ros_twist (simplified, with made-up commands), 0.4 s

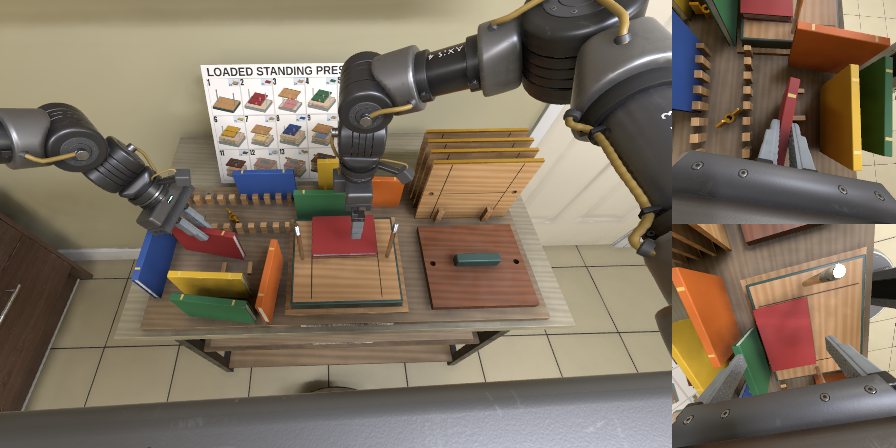R 523 -64 157, 1 1 -100, -100 2 -1, 110. L 507 259 124, -11 -46 -88, -97 25 0, 14. Base. Camera 121 -3 721, 54 -3 -84, -6 -100 0

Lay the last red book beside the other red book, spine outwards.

right_twist: {linear: {x: 0.062, y: -0.159, z: 0.159}, angular: {x: 0.39, y: 0.00, z: -0.02}}
right_gripper: {position: 0.072}
left_twist: {linear: {x: 0.000, y: 0.000, z: 0.151}, angular: {x: 0.00, y: 0.00, z: 0.00}}
left_gripper: {position: 0.007}
cmd_vel: {linear: {x: 0.000, y: 0.000}, angular: {z: 0.000}}
